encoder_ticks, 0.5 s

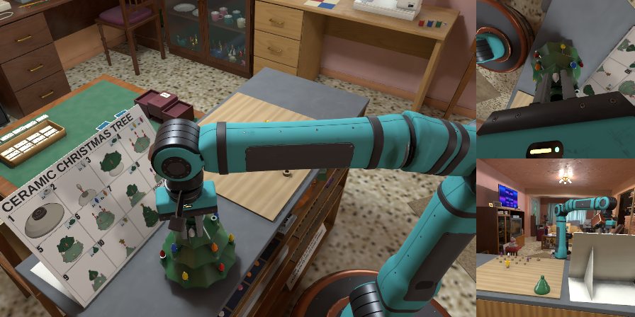R joints -25 -10 101 0 88 80, 507 211 189, 0 0 -100, 82 57 0, 21. Camera 227 590 812, 31 -67 -67, -91 -41 -1
1760,1936,3201,2048,3054,2963,21

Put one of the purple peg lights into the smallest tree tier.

1764,1938,3163,2048,3092,2954,22
